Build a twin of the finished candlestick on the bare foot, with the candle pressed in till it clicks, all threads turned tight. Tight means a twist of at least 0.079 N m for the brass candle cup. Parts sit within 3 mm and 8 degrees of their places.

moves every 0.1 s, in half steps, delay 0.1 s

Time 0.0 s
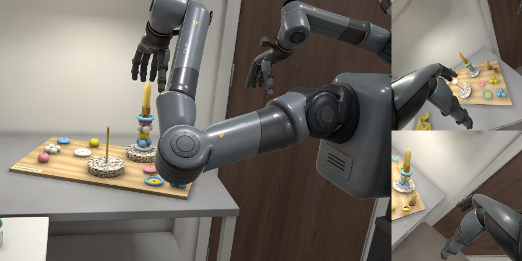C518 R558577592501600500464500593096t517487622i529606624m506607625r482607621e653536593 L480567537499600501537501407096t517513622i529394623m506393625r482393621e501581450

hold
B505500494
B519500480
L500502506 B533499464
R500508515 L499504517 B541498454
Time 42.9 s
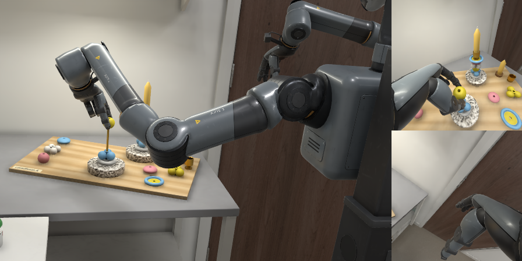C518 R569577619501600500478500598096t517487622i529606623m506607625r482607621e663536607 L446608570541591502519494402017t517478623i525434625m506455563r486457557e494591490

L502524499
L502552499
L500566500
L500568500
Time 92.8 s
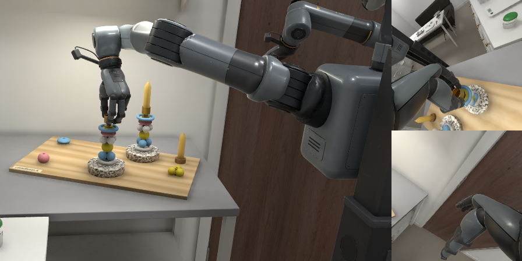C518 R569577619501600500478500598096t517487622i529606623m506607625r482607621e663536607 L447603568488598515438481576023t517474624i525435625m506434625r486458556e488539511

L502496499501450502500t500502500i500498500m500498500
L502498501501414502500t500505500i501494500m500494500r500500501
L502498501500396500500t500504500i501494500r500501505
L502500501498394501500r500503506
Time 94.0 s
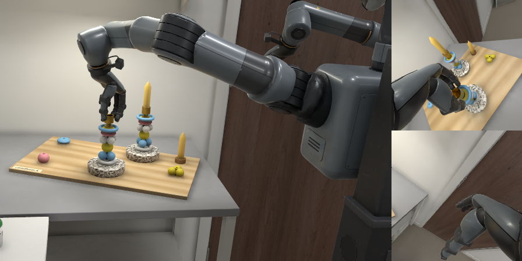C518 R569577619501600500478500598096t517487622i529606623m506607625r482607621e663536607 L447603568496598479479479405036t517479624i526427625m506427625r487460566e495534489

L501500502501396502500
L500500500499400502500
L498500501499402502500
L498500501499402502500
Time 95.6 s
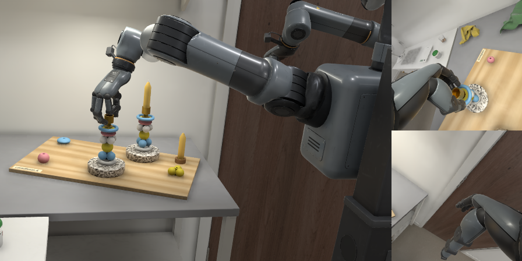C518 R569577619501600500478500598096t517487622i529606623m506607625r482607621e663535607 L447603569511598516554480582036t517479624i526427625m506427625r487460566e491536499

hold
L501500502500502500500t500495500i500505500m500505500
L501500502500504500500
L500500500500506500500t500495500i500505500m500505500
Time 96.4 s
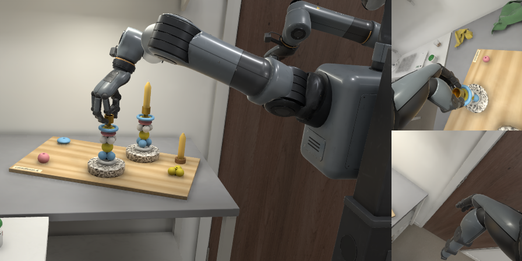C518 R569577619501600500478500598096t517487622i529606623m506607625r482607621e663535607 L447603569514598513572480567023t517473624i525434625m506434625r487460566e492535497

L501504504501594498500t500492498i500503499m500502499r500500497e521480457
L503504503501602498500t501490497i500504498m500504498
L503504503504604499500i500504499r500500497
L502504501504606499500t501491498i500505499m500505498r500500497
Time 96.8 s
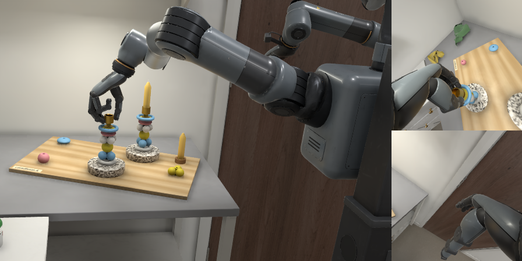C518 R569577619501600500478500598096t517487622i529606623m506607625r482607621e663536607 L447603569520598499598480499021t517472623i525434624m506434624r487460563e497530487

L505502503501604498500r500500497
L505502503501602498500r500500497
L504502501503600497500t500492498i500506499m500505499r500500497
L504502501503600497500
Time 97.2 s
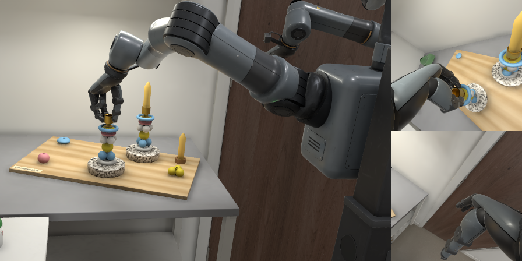C518 R569577619501600500478500598096t517487622i529606623m506607625r482607621e663536607 L447603569515598486575480437021t517472623i525434624m506434624r487460560e500528483

L504500499502598499500e488522501
L504502499502598499500t501491498i500505499r500499499
L504502499499600498500
L503500497499604498500
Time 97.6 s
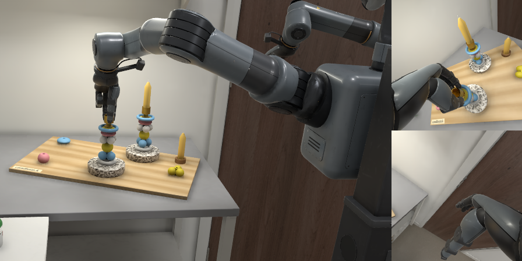C518 R569577619501600500478500598096t517487622i529606623m506607625r482607621e663535607 L447604569500598480502480402021t517472623i525435625m506435624r487459558e496533485

L503500497501604498500r500499499
L503502497502604499500
L501500498500606500500
L501500496500606500500
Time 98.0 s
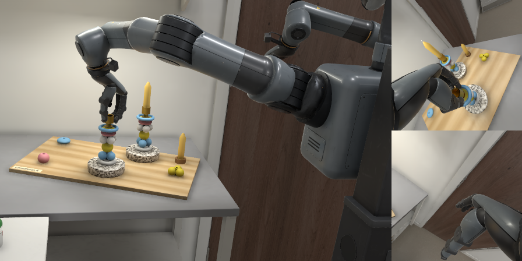C518 R569577619501600500478500598096t517487622i529606623m506607625r482607621e663535607 L447604568487598485438480424021t517472623i525435625m506435624r487458557e493535493

L501502496500606500500
L499500496500606500500
L499500496500606500500
L497502497500606500500
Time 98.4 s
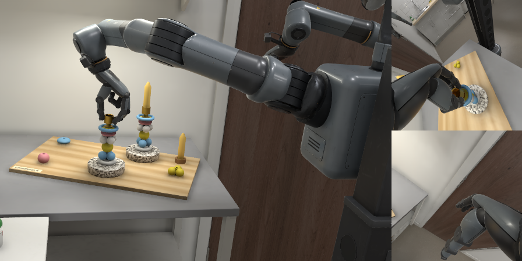C518 R569577619501600500478500598096t517487622i529606623m506607625r482607621e663535607 L447604568481598499402481492021t517472623i525435625m506435624r487458557e489538505

L497500497498604501500
L497500497499604502500
L496502499501606502500e502496506
L498500499500578500500
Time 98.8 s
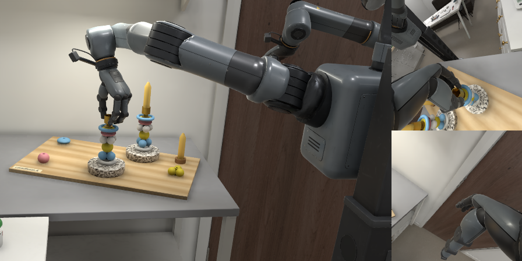C518 R569577619501600500478500598096t517487622i529606623m506607625r482607621e663536607 L447604568487598515433481572021t517472623i525435625m506435624r487458557e488540511

L499500498501534502500
hold
L500500500
Li500504499m500503499r500499499
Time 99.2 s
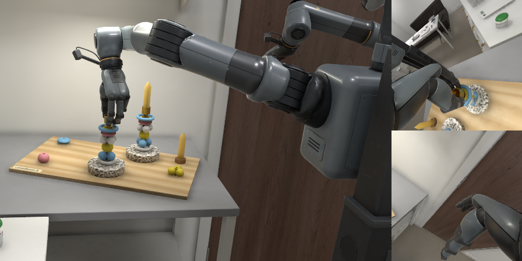C518 R569577619501600500478500598096t517487622i529606623m506607625r482607621e663536607 L447604568489598517445480581021t517473623i525435625m506435624r487458557e488540511

Lt500495499i500502500m500501500r500499500
L500502500t500501500i500499500m500500499r500501500
L500500500500494500500m500499500r500501501
L500496500500488500500t500502500i500498500m500498500
L501494502500462500500t500502500i500498500m500498500
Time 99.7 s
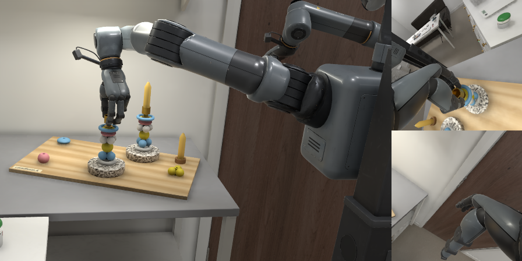C518 R569577619501600500478500598096t517487622i529606623m506607625r482607621e663536607 L447604568488598516441480578024t517474623i525434625m506434624r487458557e488540511

L501496502498422501500t500503500i500497500m500497500
L502498501498400501500t500504500i501494500m500495500r500501504
L502500501501394502500m500495500r500501505
L502498499501394502500r500501506
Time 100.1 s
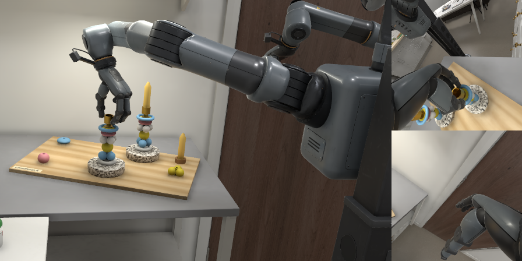C518 R569577620501600500478500598096t517487622i529606623m506607625r482607621e663536607 L447603568480598505405480523033t517478623i526428625m506429624r487459561e488540510

L502498501500392500500r500500505
L502498501500394500500t500501500r500500504
L501498502500394500500
L501500502500394500500
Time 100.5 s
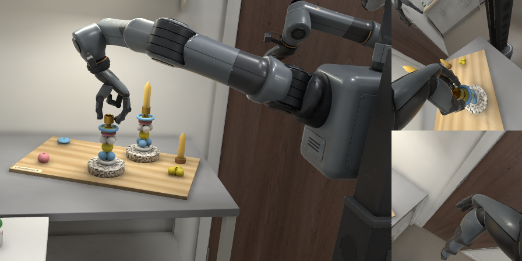C518 R569577619501600500478500598096t517487622i529606623m506607625r482607621e663536607 L447603568484598488418480446036t517479623i526427625m506427624r487460566e490537500

L501500502501392502500r500500501
L499498502499392502500
L499498502499392502500e526486445
L498500501501396502500
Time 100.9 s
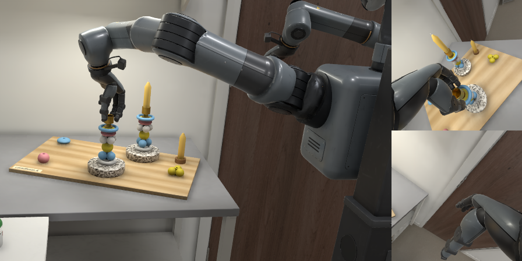C518 R569577619501600500478500598096t517487622i529606623m506607625r482607621e663536607 L447603568497598479485479403036t517479623i526427625m506427624r487460567e495534488

L499500502501400502500
L498500501499402502500
L498500501499402504500
L500500500501402504500
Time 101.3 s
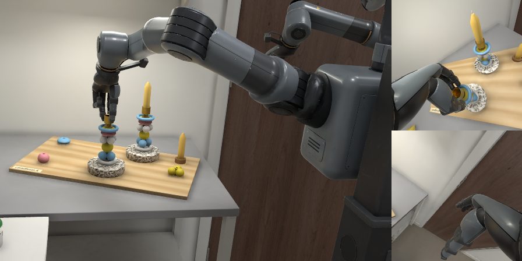C518 R569577619501600500478500598096t517487622i529606623m506607625r482607621e663536607 L447603569512598483556479420036t517479623i526427625m506427624r487460567e499529483

L500500500501402502500e501494502
L498500499499400502500
L498500501499396502500
L498502499499392502500
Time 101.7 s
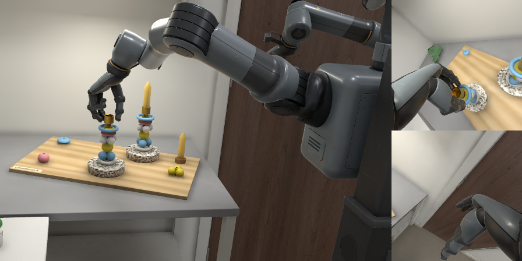C518 R569577619501600500478500598096t517487622i529606623m506607625r482607621e663535607 L447603569520598496596480481036t517479623i526427625m506427624r487460567e498529485

L498500499499392502500
L499498498496394501500
L501500498496392499500
L501500498498404501500
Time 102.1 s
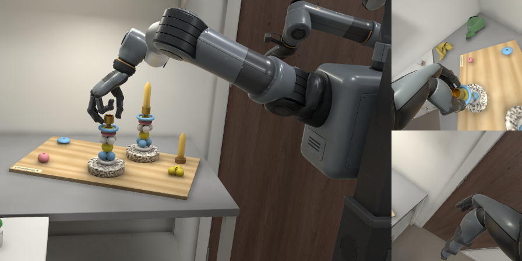C518 R569577619501600500478500598096t517487622i529606623m506607625r482607621e663535607 L447603569516598512579480558036t517479623i526427625m506427624r487460567e493534495

L502500499498442501500
hold
hold
hold
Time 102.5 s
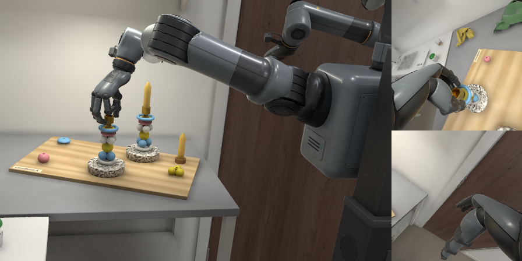C518 R569577619501600500478500598096t517487622i529606623m506607625r482607621e663535607 L447603569512598516562480576036t517479623i526427625m506427624r487460567e491536498

Lt500497500i500504500m500503500
L500500500500502500500t500495500i499506500m500504500
L500500500500506500500m500504500
L502500499500512500500t500496500i499506499m500504500
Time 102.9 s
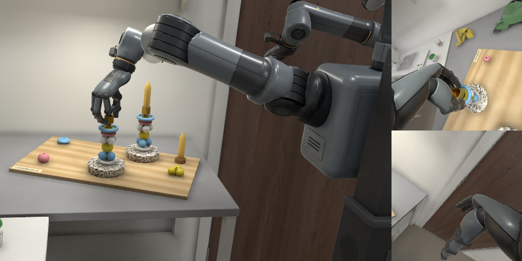C518 R569577619501600500478500598096t517487622i529606623m506607625r482607621e663535607 L447603569513598515563480575028t517475623i525432625m506431624r487460567e491536498

L502502499500528500500t500497500m500504500
L500502500500548500500t500497500i500501500m500504500
L501502502502576499500t500499500m500499500
L501502504501600498500t500497500i500502500m500500499r500500499
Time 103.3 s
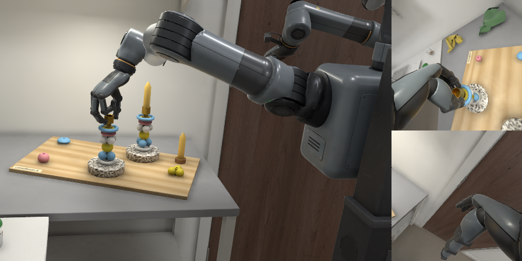C518 R569577619501600500478500598096t517487622i529606623m506607625r482607621e663535607 L447603569518598509586480547023t517473624i525433625m506434624r487460567e494532493

L503502503501612498500t500494498i500504499m500502499r500500497e528478453
L502504501502612499500t500491498i500506499m500505499
L504502501504612499500i500506498r500500497
L504502501503608497500m500505499r500500497
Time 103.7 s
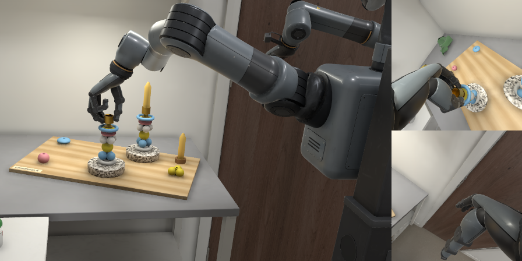C518 R569577619501600500478500598096t517487622i529606623m506607625r482607621e663536607 L447603569519598492592480465021t517471623i525434625m506434624r487460564e499528485

L504502501501604498500r500500497
L504502501501600498500t501492498r500500497
L504502499501598498500r500500497
L504500499501598498500
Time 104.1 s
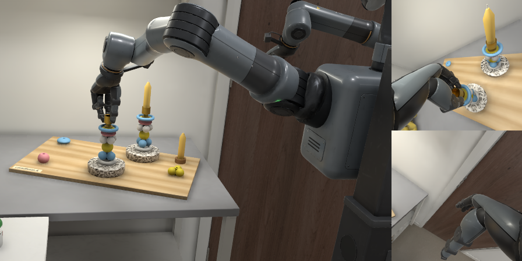C518 R569577619501600500478500598096t517487622i529606623m506607625r482607621e663536607 L447604569508598481541480411021t517472623i525435624m506434624r487459560e499530483

L504500499501600498500r500499497
L504500499501608498500
L503500497502612499500
L503500497502614499500r500499499
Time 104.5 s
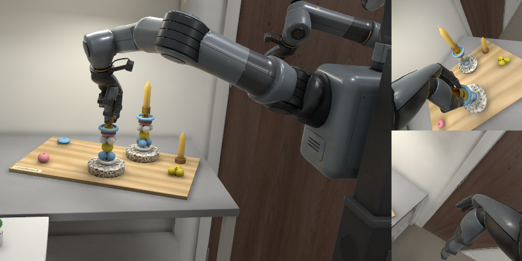C518 R569577619501600500478500598096t517487622i529606623m506607625r482607621e663536607 L447604568495598480475480405021t517472623i525435624m506434624r487459557e495533488

L501500498501614498500
L501500498499614498500
L499500496500612500500
L499500496500610500500
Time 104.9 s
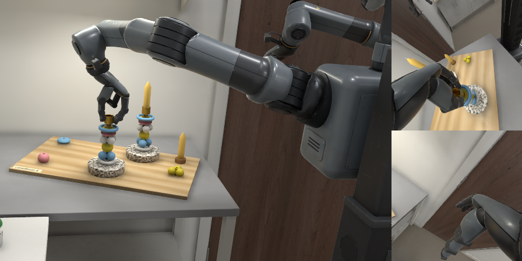C518 R569577619501600500478500598096t517487622i529606623m506607625r482607621e663536607 L447604568481598494407480468021t517472623i525435624m506435624r486458556e489538503

L499500496500612500500e493508548
L497500497500614500500
L498500499501614502500
L498500499501612502500
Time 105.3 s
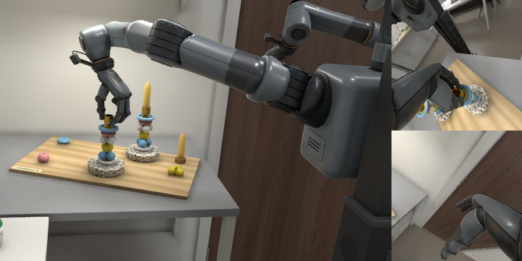C518 R569577620501600500478500598096t517487622i529606623m506607625r482607621e663536607 L447604568483598511415480549021t518472623i525435624m506435624r486458556e488540511

L498500499500594500500
L498500501500550500500
hold
hold
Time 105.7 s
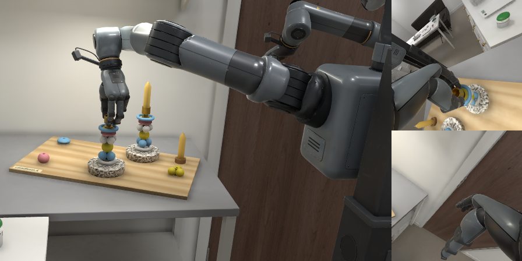C518 R569577619501600500478500598096t517487622i529606623m506607625r482607621e663536607 L447604568490598517444481581021t518472623i525435624m506435624r486458556e488540511

Lt500492498m500503499
L500500500499496502500t500497500i500501500m500501500
L500496500499492502500t500501500i500499500m500499500
L499494498500480500500t500501500i500499500m500499500
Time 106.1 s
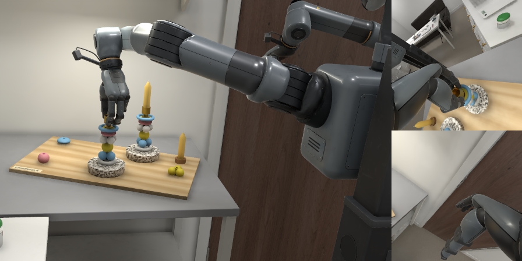C518 R569577619501600500478500598096t517487622i529606623m506607625r482607621e663536607 L447604568489598516443481580022t518473624i525435624m506434624r486458556e488540511

L499494498500446500500t500502500i500498500m500498500
L502496499501410502500t500502500i500498500m500498500
L502500501501396502500t500504500i500495500m500495500r500500501
L502500501498392501500t500505500r500501505
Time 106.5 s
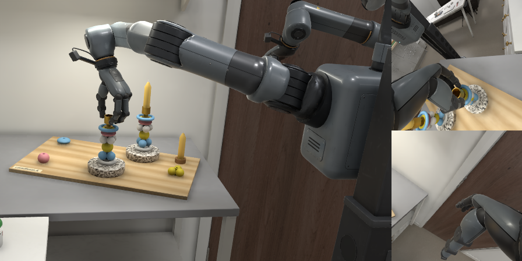C518 R569577619501600500478500598096t517487622i529606623m506607625r482607621e663536607 L447603568481598507408480534028t518475624i525432624m506431624r486458557e488540510

L503500503498392501500i500496500r500502506
L503498503500394500500m500498500r500502507
L502498501500394500500t499501500r500501505
L501498502501394502500r500500504
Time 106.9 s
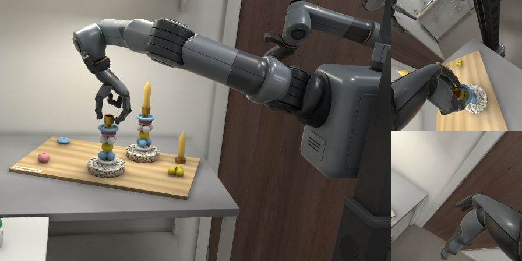C518 R569577619501600500478500598096t517487622i529606623m506607625r482607621e663536607 L447603568482598490413480456035t517479624i526428624m506427625r487460564e490538502

L501500504501392502500
L501500502501392502500e522486438
L501498502501392502500
L501500502501392502500
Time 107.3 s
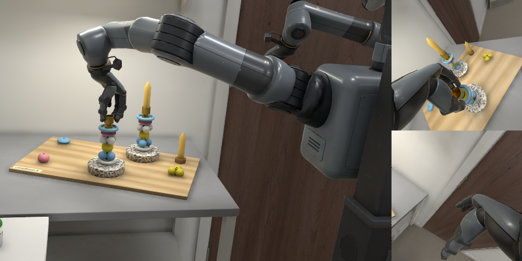C518 R569577619501600500478500598096t517487622i529606623m506607625r482607621e663536607 L447603569495598480474479406036t517479624i526428624m506427625r487460566e494534489

L498502501501398502500
L499500502501402502500
L498500501499404502500
L498500501499402502500
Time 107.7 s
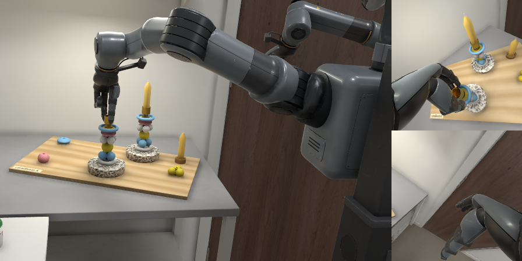C518 R569577619501600500478500598096t517487622i529606623m506607625r482607621e663536607 L447603569510598482547479414036t517479624i526428624m506427625r487460566e499530483

L498500501499402502500
L500500500499400502500
L500500500499396502500e490506515
L498500499499394502500
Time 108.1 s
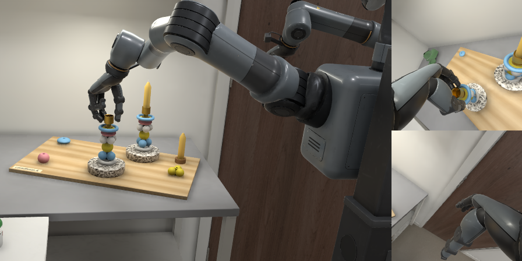C518 R569577619501600500478500598096t517487622i529606623m506607625r482607621e663536607 L448603569519598492590479462036t517479624i526428624m506427625r487460566e500528484

L498500499499392502500
L498502499499394502500
L499502498499392502500
L501500498496392501500
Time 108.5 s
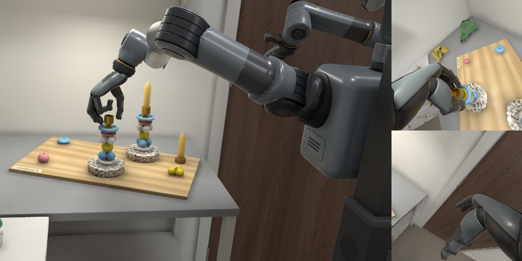C518 R569577619501600500478500598096t517487622i529606623m506607625r482607621e663536607 L447603569517598511585480549036t517479624i526428624m506427625r487460566e494533493

L501500498496418499500
L502500499498462501500
hold
hold
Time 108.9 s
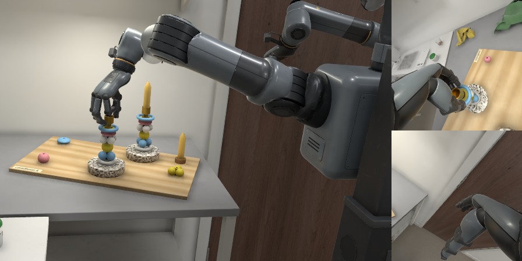C518 R569577620501600500478500598096t517487622i529606623m506607625r482607621e663536607 L447603569512598516561480577036t517479624i526428624m506427625r487460566e491536498

hold
hold
L500500500499502498500t500497500i500501500m500503500
L500500500t500495500i499507500m500505500
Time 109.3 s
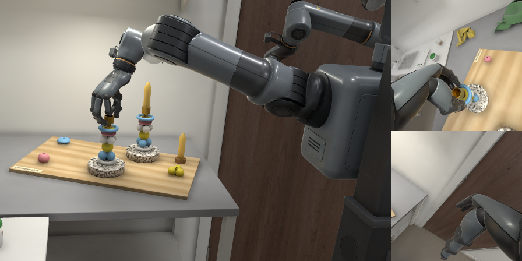C518 R569577619501600500478500598096t517487622i529606623m506607625r482607621e663536607 L447603569513598515561480577035t517479624i526428624m506427625r487460566e491536498

L500498500500506500500t500495500i500504500m500505500
L500498500500512500500t500496500i500504500m500505500
L500500500500528500500t500496500i500504500m500505500
L501504502502548499500t500496500
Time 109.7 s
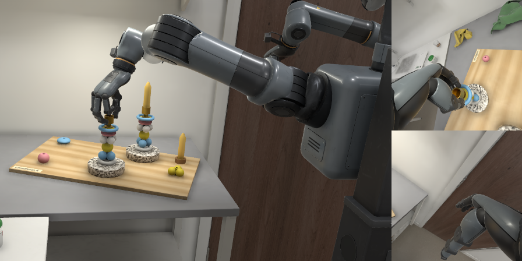C518 R569577619501600500478500598096t517487622i529606623m506607625r482607621e663536607 L447603569514598513570480569024t517474624i525433624m506433625r487460566e492535497

L501504502502576499500t500499500i500499500m500501500
L503504503502600499500t500496499i500500499m500502499r500500499
L503504503502612499500t501492497i500502499m500504498r500500497e527476455
L503504503501612498500t501491497i500504499
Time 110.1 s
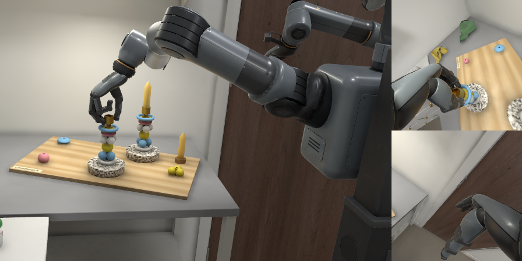C518 R569577619501600500478500597096t517487622i529606623m506607625r482607621e663536607 L447604569520598503596480518022t517472623i525433624m506434624r487460566e495531491

L503504503503610497500i500505500m500505499r500500497
L505502503503610497500m500505499r500500497
L504502501502602499500
L504502501502598499500i500504499r500500497
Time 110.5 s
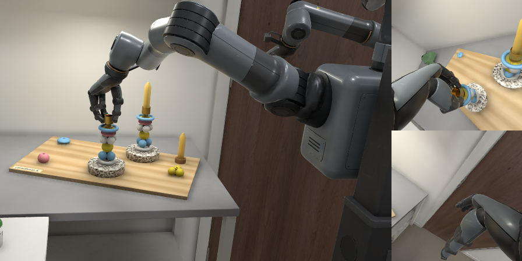C518 R569577619501600500478500597096t517487622i529606623m506607625r482607621e663536607 L447604569514598486572480434021t517472623i525434625m506434624r487460562e500528483

L504502501501600498500
L506502498501600498500r500500497
L506500498499600498500
L504500499499606498500
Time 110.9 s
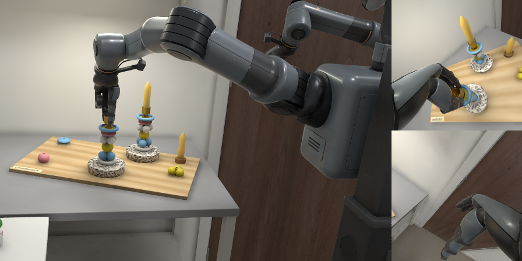C518 R569577619501600500478500598096t517487622i529606623m506607625r482607621e663536607 L447604569501598480507480402021t517472623i525434624m506435624r487460558e497532485

L503500497501614498500r500499499
L503500497501616498500
L503500497500614500500
L501500496500612500500t500491498r500499499
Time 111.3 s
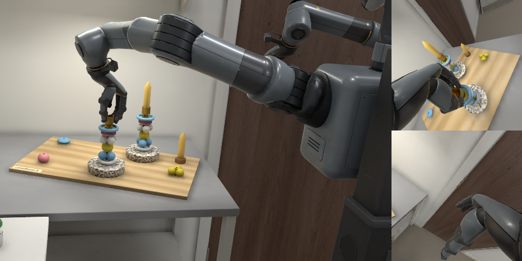C518 R569577619501600500478500598096t517487622i529606623m506607625r482607621e663536607 L447604568486598486430480431021t517472623i525435624m506435624r487459557e491536497

L501500496500612500500
L498500494500612500500
L498500494500612500500
L496500495500614500500e494506539
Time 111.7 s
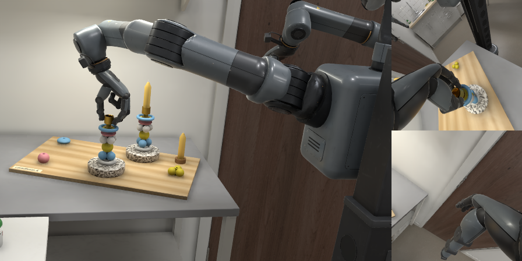C518 R569577620501600500478500598096t517487622i529606623m506607625r482607621e663536607 L447604568480598502402480508021t516472623i525435624m506435624r487458557e489540508

L497500497500612500500
L495500497501612502500
L495500497501596502500
L498500499498550501500
